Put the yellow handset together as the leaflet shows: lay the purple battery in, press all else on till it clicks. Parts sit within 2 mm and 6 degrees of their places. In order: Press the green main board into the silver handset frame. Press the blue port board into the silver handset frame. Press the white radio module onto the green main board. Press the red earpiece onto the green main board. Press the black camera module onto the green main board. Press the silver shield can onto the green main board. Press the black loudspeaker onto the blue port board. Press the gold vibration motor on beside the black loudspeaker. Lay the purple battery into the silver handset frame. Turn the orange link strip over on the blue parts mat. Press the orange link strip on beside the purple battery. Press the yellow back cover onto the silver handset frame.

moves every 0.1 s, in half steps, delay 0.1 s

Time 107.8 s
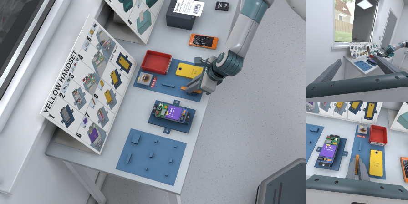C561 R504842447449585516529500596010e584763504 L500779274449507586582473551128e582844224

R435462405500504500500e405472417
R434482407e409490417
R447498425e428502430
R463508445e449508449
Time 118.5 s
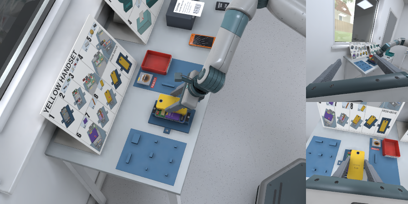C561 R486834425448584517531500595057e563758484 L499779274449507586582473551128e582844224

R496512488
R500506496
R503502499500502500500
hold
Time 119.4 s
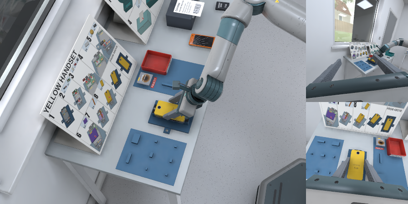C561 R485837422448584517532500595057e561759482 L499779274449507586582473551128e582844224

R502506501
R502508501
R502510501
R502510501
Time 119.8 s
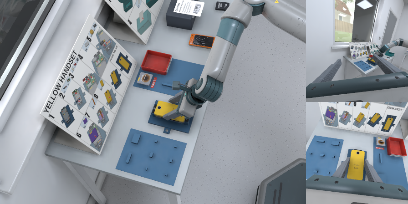C561 R485838422448584517532500595057e561760482 L499779274449507586582473551128e582844224

R502508501
R502508501
R501510503
R501514503
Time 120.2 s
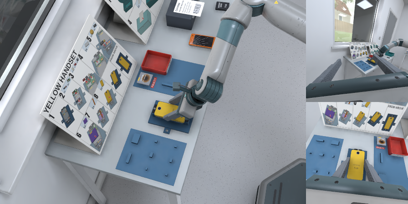C561 R485839422448584517532500595057e561761482 L500779274449507586582473551128e582844224

R501518503
R503520503
R503524503
hold
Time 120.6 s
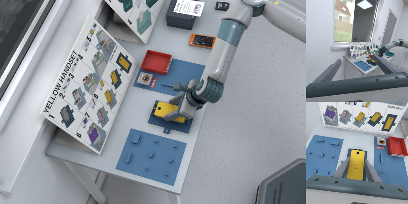C561 R485839422447583518532500595057e561761482 L500779274449507586582473551128e582844225

hold
R501522503
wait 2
R501516503
R501510503e497500497
R501504503e499494497
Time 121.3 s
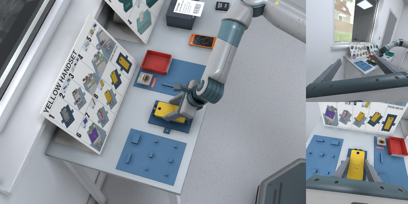C561 R485839422447583518532500595057e561762482 L500779274449507586582473551128e582844225

R502498501499500497510
R502496501499500497506
R502494501
hold
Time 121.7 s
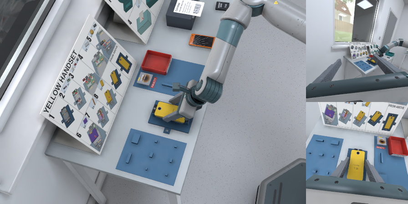C561 R485839422448584517532500595063e561760482 L499779274449507586582473551128e582844224

R504494501
R504488501
R502480501500500500526
R504468501
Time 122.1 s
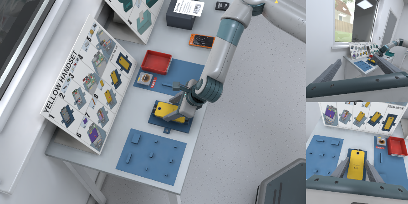C561 R485838422448584517532500595064e561760482 L499779274449507586582473551128e582844224

R506460500
R518444496
R531430492e512454502
R543420488e516446504
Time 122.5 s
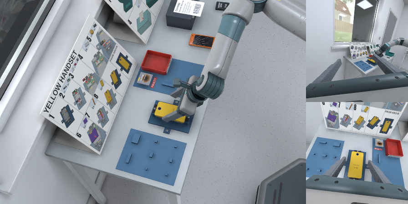C561 R486831422448584517532500595089e562757482 L499779274449507586582473551128e582844224

R546418485e516444502
R541432488
R531450490500500500500
R518470496
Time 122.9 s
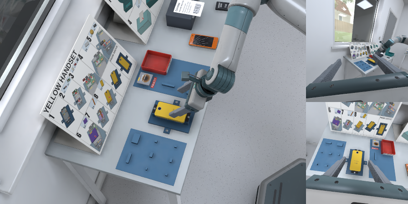C561 R493818419448584517532500595089e565747483 L500779274449507586582473551128e582844224

hold
hold
hold
hold
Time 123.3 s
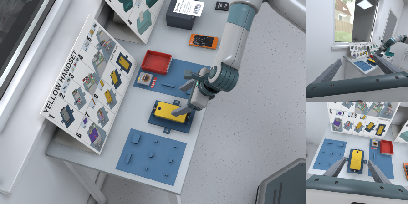C561 R494816419448584517532500595089e565746483 L499779274449507586582473551128e582844224

hold
hold
hold
hold
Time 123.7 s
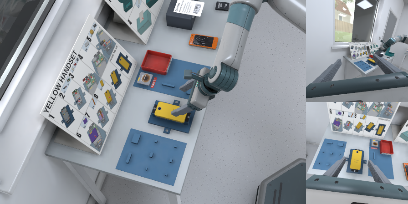C561 R494816419448584517532500595089e565746483 L499779274449507586582473551128e582844224

hold
hold
hold
hold
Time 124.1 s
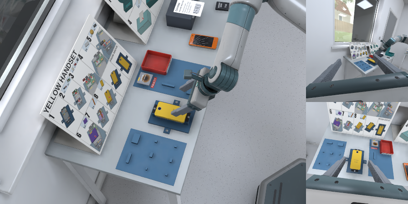C561 R494816419448584517532500595089e565746483 L499779274449507586582473551128e582844224

done
